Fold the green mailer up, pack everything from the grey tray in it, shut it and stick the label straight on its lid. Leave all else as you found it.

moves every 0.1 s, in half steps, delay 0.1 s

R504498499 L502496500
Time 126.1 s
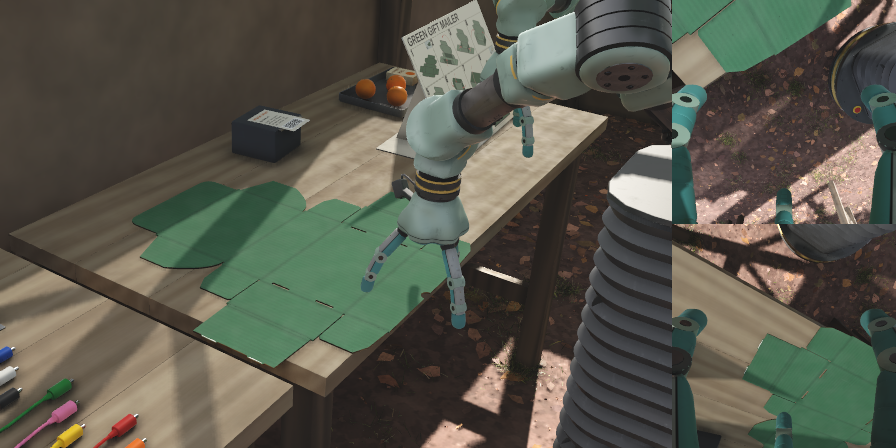C528 R580642606501600500444500417142t500418647i571541647m429541647e630591655 L538659502500600500556500583142t500582647i571459647m429459647e575556461

R504492501 L502492500
R502480502e498484498 L502478502e496484503
R502464502e498468498 L504464501e494468503
R502456500e498460498 L504456501e493458505
R504466499e498468498 L504466499e493468505
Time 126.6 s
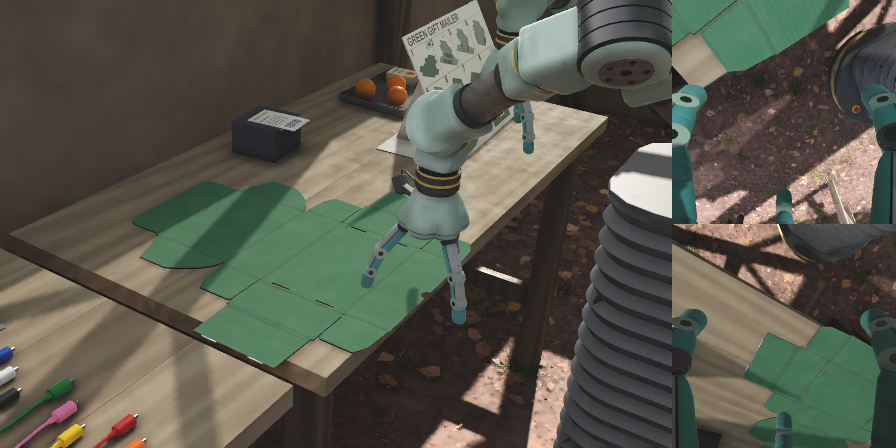C528 R580639606501600500444500417142t500418647i571541647m429541647e630588655 L538656502500600500555500583142t500582647i571459647m429459647e576553461

Le494486503
L502492500
hold
hold
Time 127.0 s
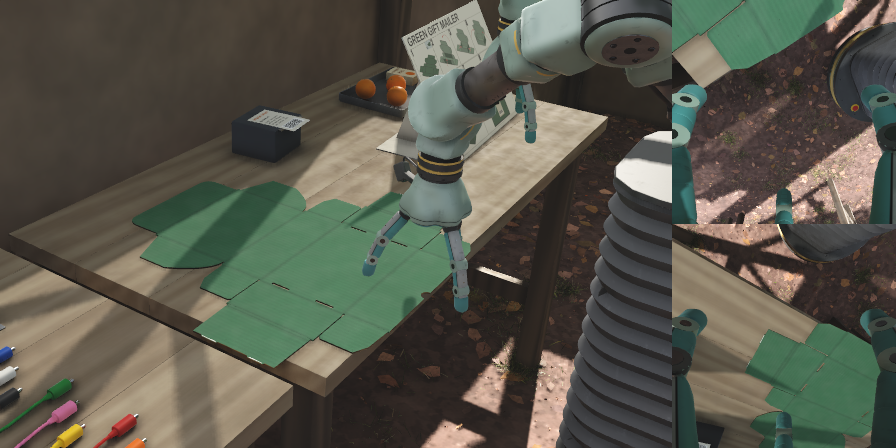C528 R580635606501600500444500417142t500418647i571541647m429541647e630584655 L538653502500600500556500583142t500582647i571459647m429459647e575549461

hold
hold
B500502500
B500508500
B501519500
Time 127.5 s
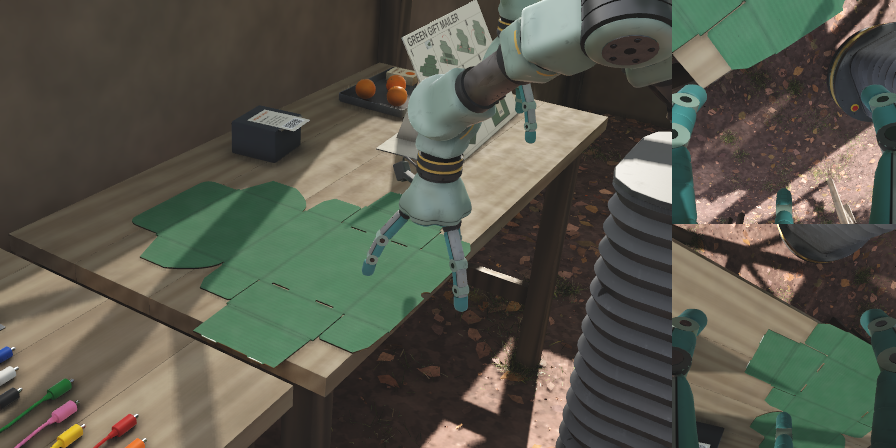C528 R580635606501600500444500417142t500418647i571541647m429541647e630584655 L538652502500600500556500583142t500582647i571459647m429459647e575549461

B501531501
B501541501
B501549501
B502555501
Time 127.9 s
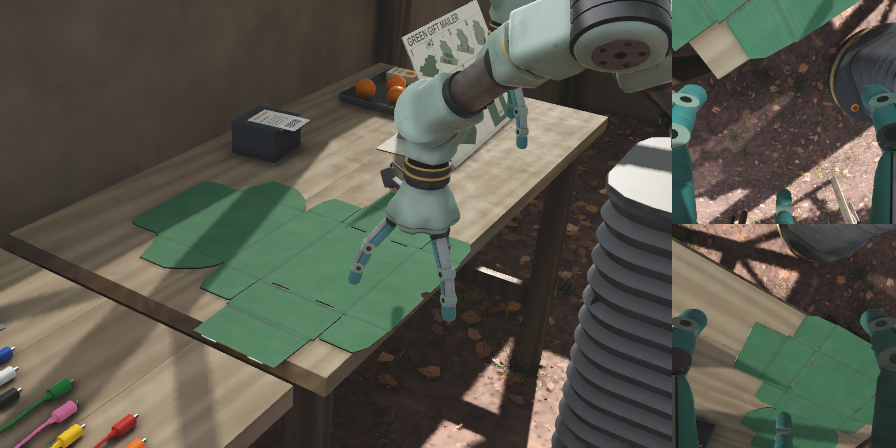C528 R573635597500600499444500417142t500418647i571541647m429541647e622584645 L532652493500600500555500583142t500582647i571459647m429459647e569549451

B502558501
B502559501
B502558501
B502555501
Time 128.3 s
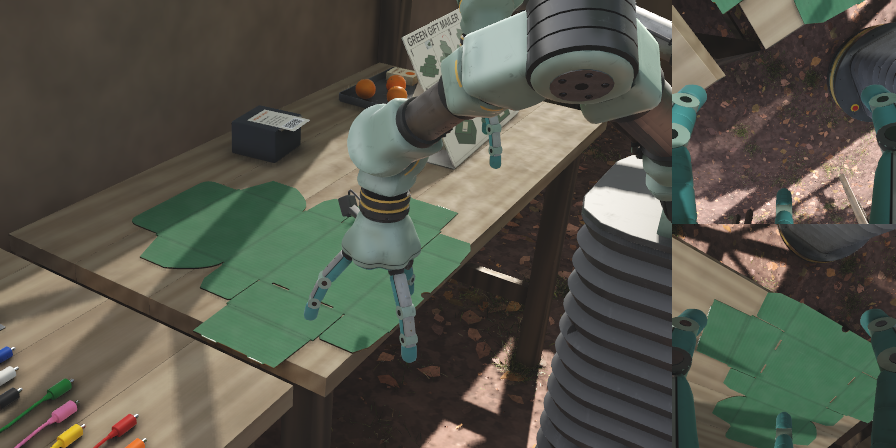C528 R558635575501600500444500417142t500418647i571541647m429541647e608584625 L517652471500600500555500583142t500582647i571459647m429459647e555549431

B501550501
B501542501
B501533501
B501522501
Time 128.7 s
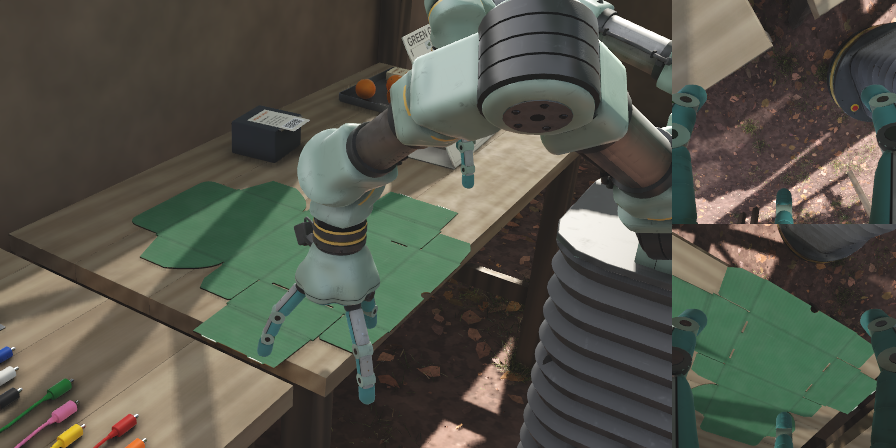C528 R545635557501600500444501417142t500418647i571541647m429541647e596584607 L504653453501600500555499584142t500582647i571459647m429459647e542549413

B500511500
hold
hold
hold
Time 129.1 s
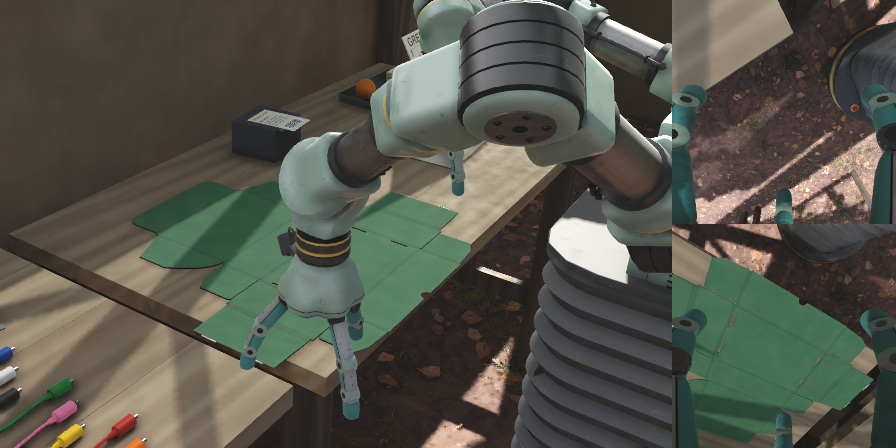C528 R542635553501600500445500417142t500418647i571541647m429541647e592584603 L501652448500600500555500584142t500582647i571459647m429459647e539549408

hold
hold
hold
hold
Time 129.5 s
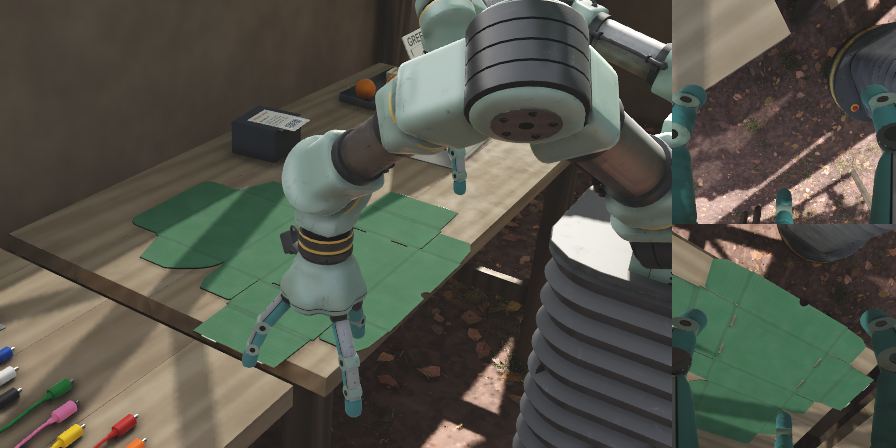C528 R542635553501600500445500417142t500418647i571541647m429541647e592584602 L501652448500600500555500584142t500582647i571459647m429459647e539549408

hold
hold
hold
hold
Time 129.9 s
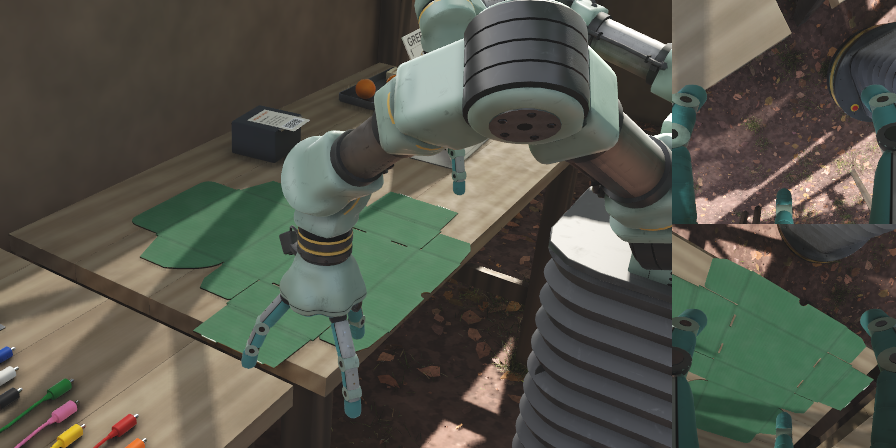C528 R542635553501600500445500417142t500418647i571541647m429541647e592584602 L501652449500600500555500584142t500582647i571459647m429459647e539549408

hold
E488499
E462497
E431495
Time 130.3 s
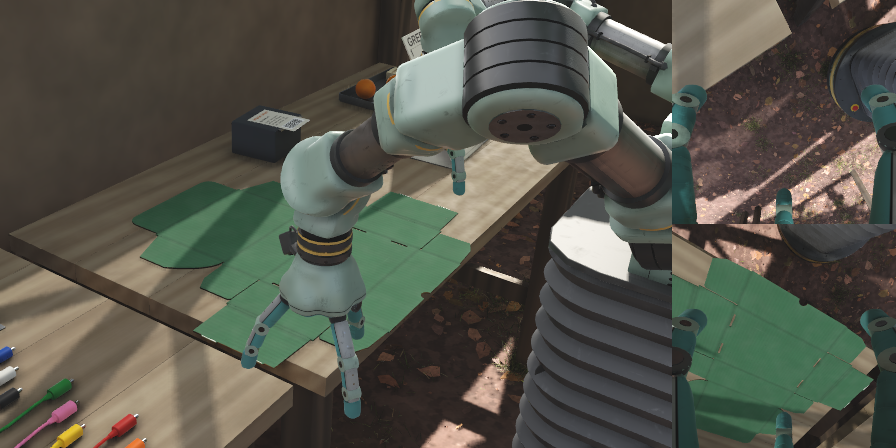C528 R542635553501600500445500417142t500418647i571541647m429541647e592584602 L501652448500600500555500584142t500582647i571459647m429459647e539549408

E410494
E410494
E433495
hold
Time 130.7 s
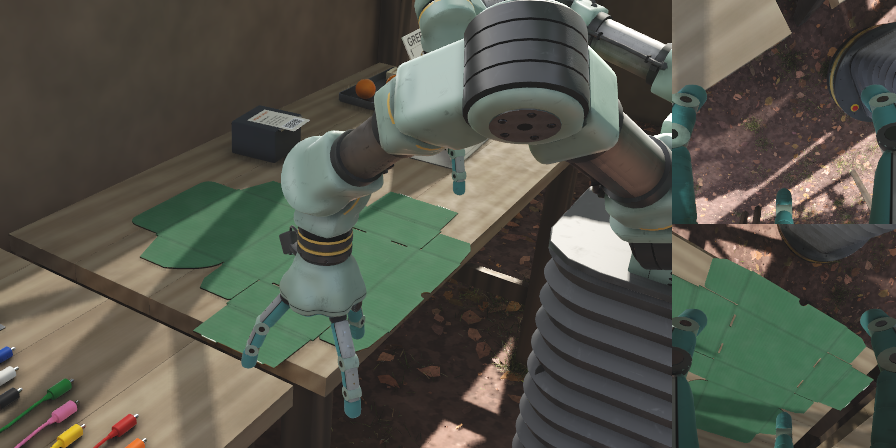C528 R542635553501600500445500417142t500418647i571541647m429541647e592584602 L501652448500600500555500584142t500582647i571459647m429459647e539549408

hold
hold
hold
hold
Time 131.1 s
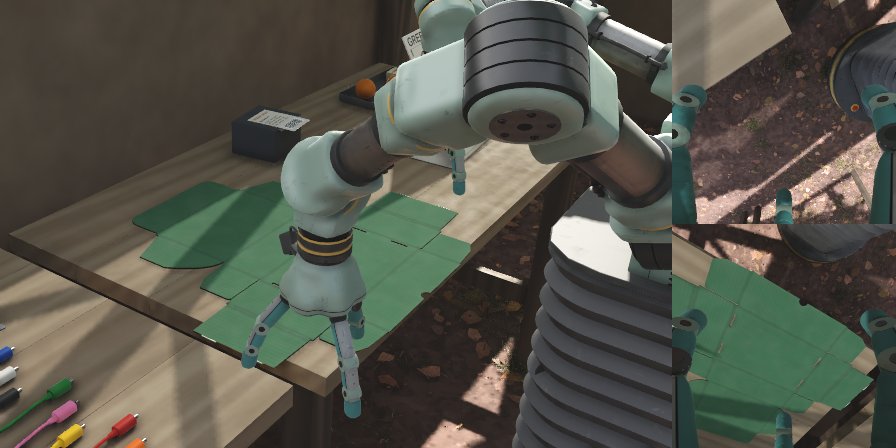C528 R542635553501600500445500417142t500418647i571541647m429541647e592584602 L501652448500600500555500584142t500582647i571459647m429459647e539549408

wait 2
Lt500492503i496502502m504502502
Lt500463510i487506506m512507506
Lt500431507i467516510m532519510
Lt500410489i448526507m550529507
Lt500423476i459520504m539523504
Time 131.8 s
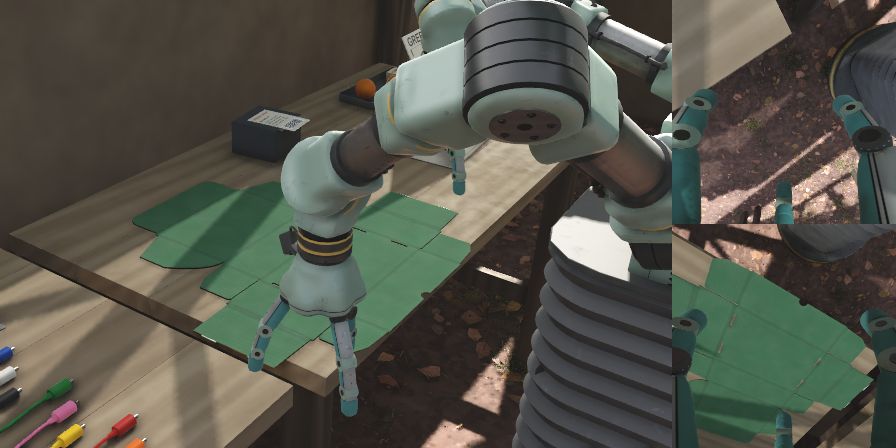C528 R542635553501600500445500417142t500418647i571541647m429541647e592584602 L501652448500600500555500584106t500546657i559465652m441466652e539549408

Lt500456479
Lt500483489
Lt500495496i492504498m508505498
Lt500504502i487510489m514508489
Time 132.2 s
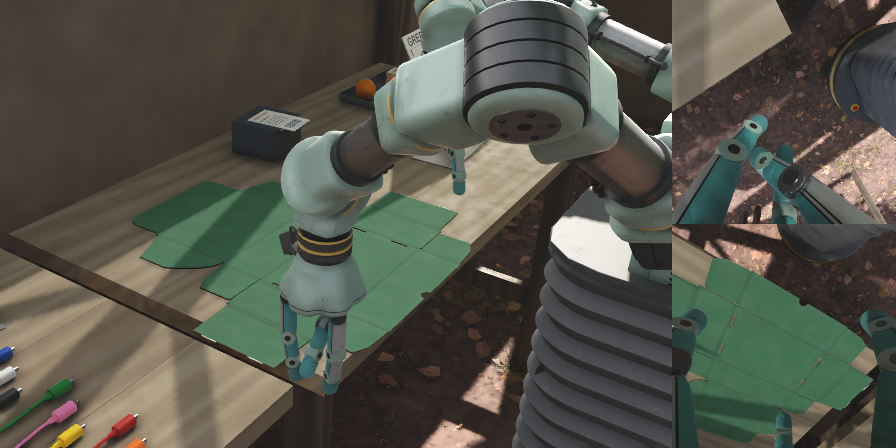C528 R542635553501600500445500417142t500418647i571541647m429541647e592584602 L501652448500600500555500584036t500472635i519484656m479488656e539549408

Lt500515508i494507473m508504473
Lt500528514i501504459m500500460
Lt500523510i510497464m493496466
Lt500520509m495495479
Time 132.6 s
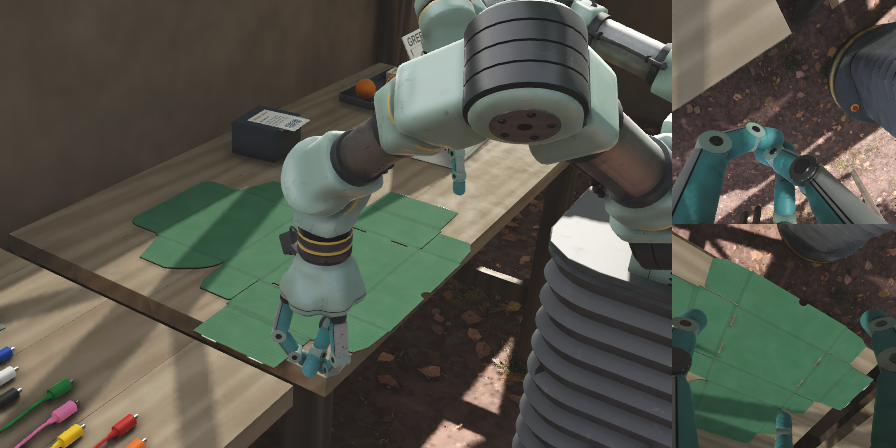C528 R542635553501600500445500417142t500418647i571541647m429541647e592584602 L501652448500600500555500584014t500478637i510495633m490496633e539549408

Lt500510504i502497491
Lt500504501i502498497m497497497
Lt500501500i501499498m498499496
Lt500506501m499499497
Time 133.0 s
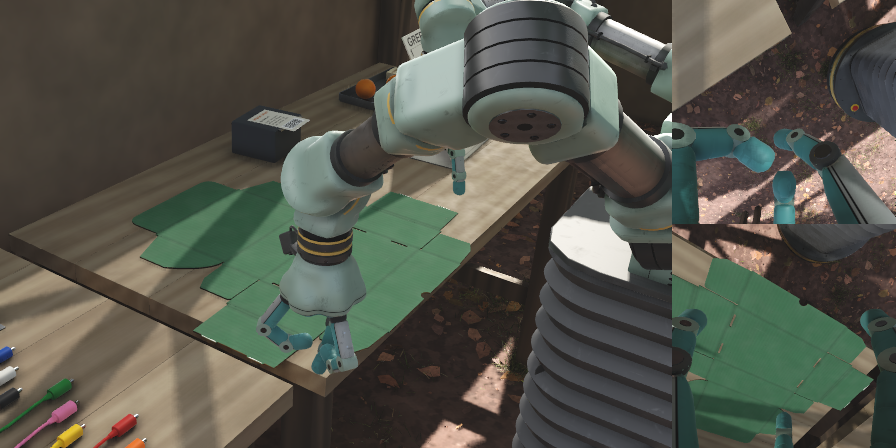C528 R542635553501600500445500417142t500418647i571541647m429541647e592584602 L501652448500600500555500584009t500498646i516491610m485491611e539549408

Lt500513503
Lt500513503
Lt500513502
Lt500524506
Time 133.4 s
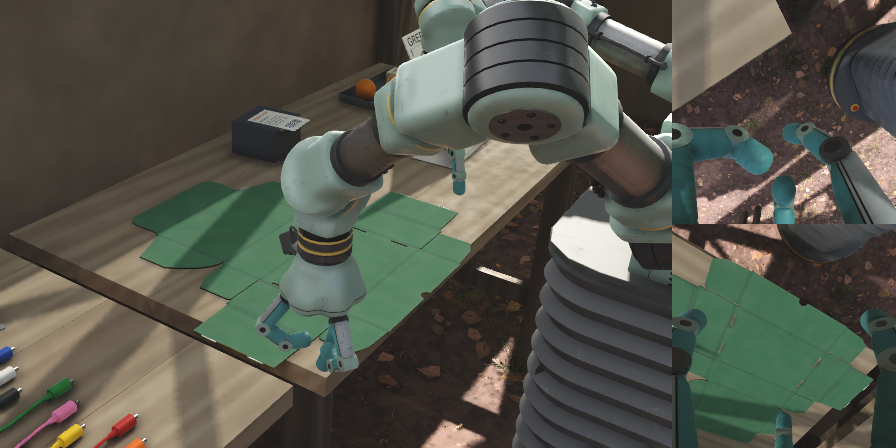C528 R542635553501600500445500417142t500418647i571541647m429541647e592584602 L501652448500600500555500584016t500510649i516491608m484490609e539549408

Lt500535506
Lt500534504
Lt500532498
Lt500531494
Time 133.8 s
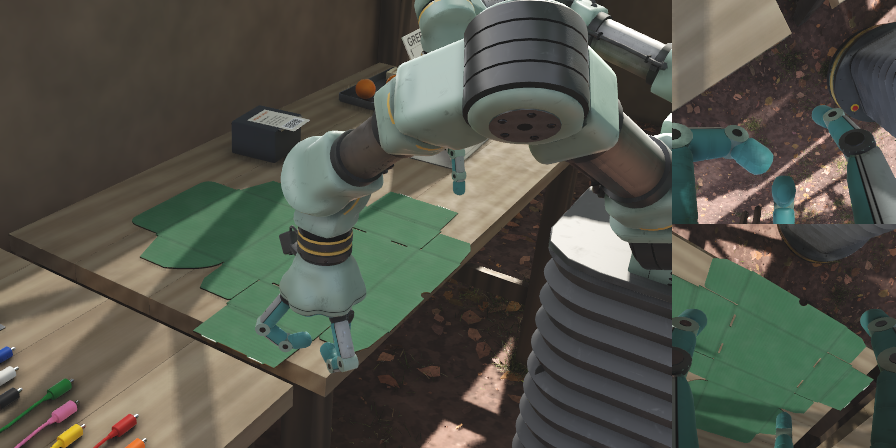C528 R542635553501600500445500417142t500418647i571541647m429541647e592584602 L501652448500600500555500584039t500544655i516491608m484490609e539549408

Lt500530492
Lt500529489
Lt500526487
Lt500522486
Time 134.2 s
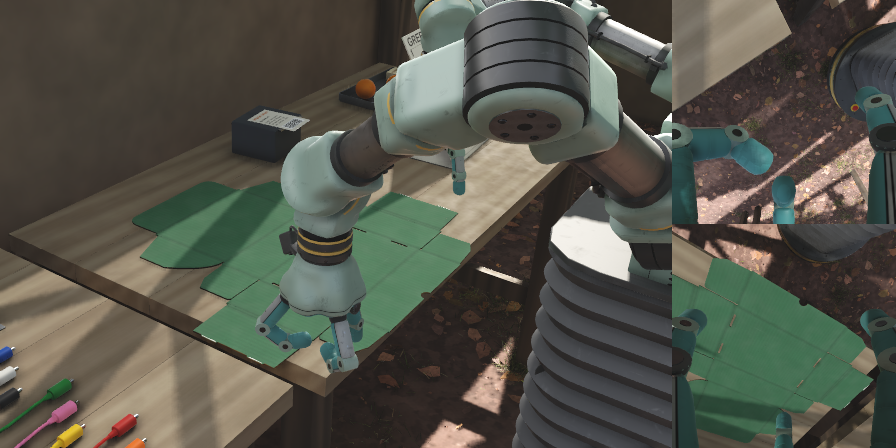C528 R542635553501600500445500417142t500418647i571541647m429541647e592584602 L501652448500600500555500584064t500582647i516491608m484490609e539549408

Lt500520485
Lt500514488
hold
L506494501
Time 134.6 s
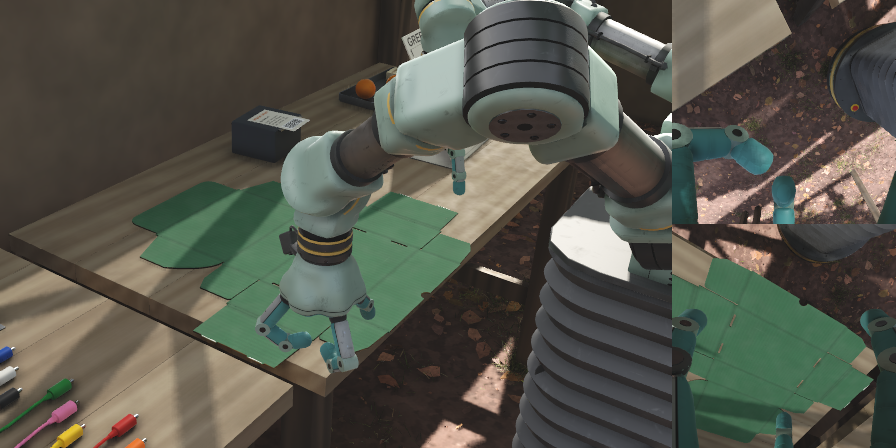C528 R542635553501600500445500417142t500418647i571541647m429541647e592584602 L501652448500600500555500584082t500609629i516491608m484490609e539549408

hold
L506494501
hold
hold
